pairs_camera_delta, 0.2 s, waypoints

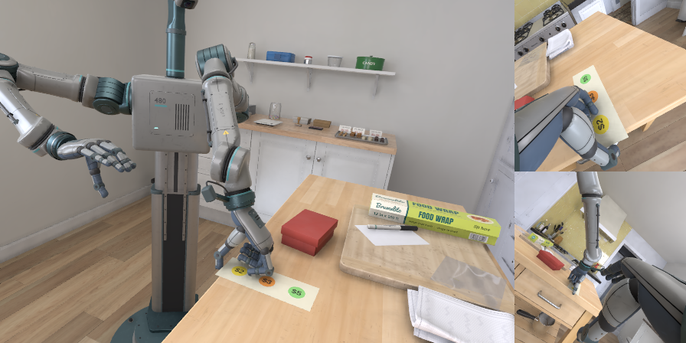R -312 16 697, 58 82 -2, 72 -53 -45, 93, tips 15 -10 122, 21 103 119, 4 105 123, -13 105 119, -28 102 98. L -35 205 628, -37 91 20, -89 -41 22, 33, tips 17 -3 120, 19 -66 99, 6 -36 87, -9 -32 78, -18 -32 70. Camera 382, 10 -95 -30

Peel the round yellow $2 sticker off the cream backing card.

R: position x=+0 y=+2 z=-2 rotation rx=+0.2 ry=+0.0 rz=+0.0 ring ring_x=+0 ring_y=+0 ring_z=+0 | L: position x=-8 y=+12 z=+6 rotation rx=+1.0 ry=+0.0 rz=+0.9 grip=+4 thumb thumb_x=+4 thumb_y=+0 thumb_z=-1 index index_x=-2 index_y=-9 index_z=+7 middle middle_x=+0 middle_y=+0 middle_z=+0 ring ring_x=+0 ring_y=+0 ring_z=+0 little little_x=+0 little_y=+0 little_z=+0
